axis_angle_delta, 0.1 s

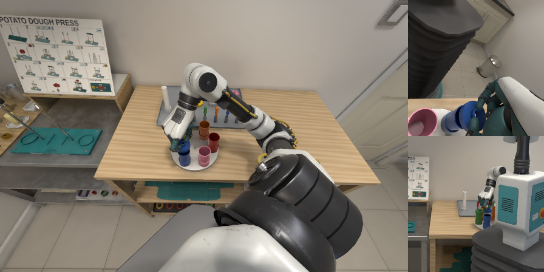R 325 -223 121, 0 0 -100, -20 98 0, 7, tips 18 31 106, 18 62 108, 6 45 63, -10 42 56, -22 42 51. Base. Head -44 50. Camera 74 -58 556, 42 -45 -79, -70 -72 4

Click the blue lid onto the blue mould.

position: -0.4 0.3 -0.5; rotation: 0.06 0.03 1.00 1.0; gripper: 0.0; thumb: 0.1 0.5 -0.2; index: 0.1 -0.6 -0.3; ring: 0.0 0.0 0.0; little: 0.1 -0.1 0.1
base: 0.0 0.0 0.0
